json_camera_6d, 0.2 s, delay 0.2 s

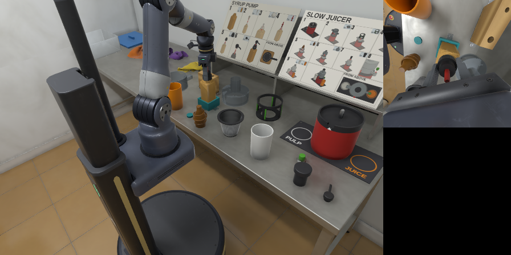R 75 -251 1202, 8 78 62, 30 -61 73, 44. Base. Camera 727, -9 -78 -62
{"arm": {"position": [0.075, -0.251, 1.202], "rotation": [-0.949, -0.126, 0.290, 0.304, -0.609, 0.732], "gripper": 0.044}, "base": [0.000, 0.000, 0.000]}

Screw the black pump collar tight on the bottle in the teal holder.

{"arm": {"position": [0.075, -0.250, 1.202], "rotation": [-0.360, -0.546, 0.757, 0.929, -0.287, 0.235], "gripper": 0.038}, "base": [0.000, 0.000, 0.000]}
